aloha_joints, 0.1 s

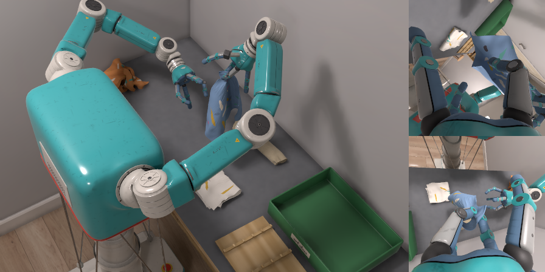R joints 97 23 -46 56 -62 111 -156, 445 -9 409, -45 35 -82, 70 71 -9, 0, tips 0 -3 124, 76 0 122, 0 5 127, -85 0 118. L joints 65 69 -80 106 -17 35 -5, 433 127 205, 0 -93 -36, 100 0 0, 59, tips 0 36 123, 95 0 110, 0 -36 123, -96 0 108. Torso joints 437. Base. Camera -270 -937 1484, 37 53 -76, 83 -55 2
[1.135, 1.198, -1.396, 1.847, -0.294, 0.617, -0.086, 0.47, 0.000, 0.036, 0.123, 0.095, 0.000, 0.110, 0.000, -0.036, 0.123, -0.096, 0.000, 0.108, 1.687, 0.404, -0.809, 0.982, -1.090, 1.946, -2.726, 0.00, 0.000, -0.003, 0.124, 0.076, 0.000, 0.122, 0.000, 0.005, 0.127, -0.085, 0.000, 0.118, 0.437, 0.000, 0.000, 0.000]

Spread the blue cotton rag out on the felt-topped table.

[1.148, 1.186, -1.398, 1.837, -0.296, 0.615, -0.075, 0.47, 0.000, 0.037, 0.123, 0.097, 0.000, 0.108, 0.000, -0.037, 0.123, -0.097, 0.000, 0.109, 1.687, 0.404, -0.809, 0.982, -1.090, 1.946, -2.727, 0.00, 0.000, 0.016, 0.111, 0.076, 0.000, 0.122, 0.000, -0.029, 0.105, -0.085, 0.000, 0.117, 0.437, 0.000, 0.000, 0.000]
